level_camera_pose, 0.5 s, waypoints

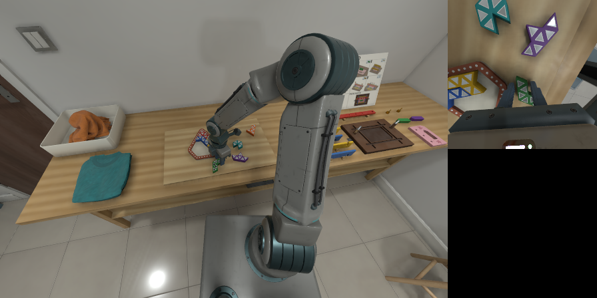R -19 621 420, 0 100 0, 55 0 -84, 34. Camera 652, 0 79 61, 100 0 0
R495655355500600500555500416034

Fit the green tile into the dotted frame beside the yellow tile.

R495650355500600500554500416017
